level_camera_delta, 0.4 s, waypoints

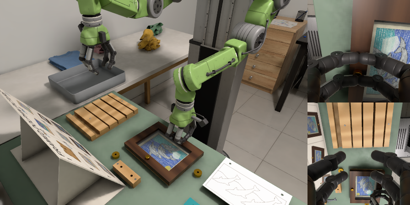R -191 349 711, 1 100 0, 69 -1 73, 38, tips 18 -27 146, 18 27 146, -18 27 146, -18 -27 147. L 101 574 581, -1 100 0, -68 -1 -73, 0, tips 18 6 131, 18 -6 131, -18 -7 128, -18 6 129. Base. Camera 610, 0 58 82, 100 0 0

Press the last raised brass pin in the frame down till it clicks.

R500500499501500500499t500500500i500500500m500500500r500500500 L502500501500500500501t500502499i500500499m500499501r500502501 B500500500
